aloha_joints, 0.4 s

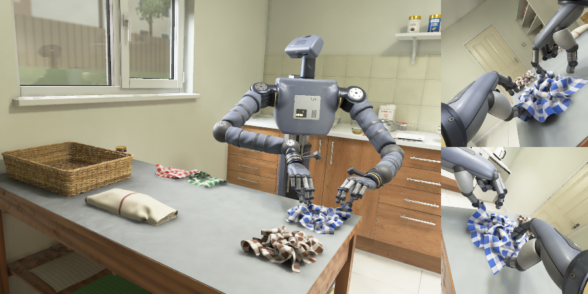R joints 58 33 -81 100 8 -61 74, 616 -73 51, 33 5 -94, 93 15 34, 50, tips 14 14 124, 24 79 125, 7 80 126, -10 40 66, -21 39 59. L joints 39 27 -48 75 103 -20 -60, 672 46 64, 45 -50 -74, -49 56 -67, 30, tips 15 -24 124, 24 -68 126, 6 -69 125, -10 -41 66, -21 -39 60. Torso joints 681. Base. Camera 1754 -310 463, -98 -6 -21, -7 100 4
[0.689, 0.465, -0.832, 1.306, 1.796, -0.343, -1.054, 0.31, 0.015, -0.024, 0.124, 0.024, -0.068, 0.126, 0.006, -0.069, 0.125, -0.010, -0.041, 0.066, -0.021, -0.039, 0.060, 1.004, 0.573, -1.407, 1.749, 0.142, -1.061, 1.288, 0.52, 0.014, 0.014, 0.124, 0.024, 0.079, 0.125, 0.007, 0.080, 0.126, -0.010, 0.040, 0.066, -0.021, 0.039, 0.059, 0.681, 0.000, 0.000, 0.000]

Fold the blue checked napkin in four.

[0.689, 0.464, -0.831, 1.306, 1.796, -0.343, -1.055, 0.17, 0.015, -0.030, 0.124, 0.024, -0.059, 0.126, 0.006, -0.063, 0.125, -0.010, -0.041, 0.065, -0.021, -0.039, 0.060, 1.004, 0.573, -1.407, 1.749, 0.142, -1.061, 1.288, 0.52, 0.015, 0.014, 0.124, 0.024, 0.079, 0.125, 0.007, 0.080, 0.125, -0.010, 0.040, 0.066, -0.021, 0.039, 0.059, 0.681, 0.000, 0.000, -0.001]
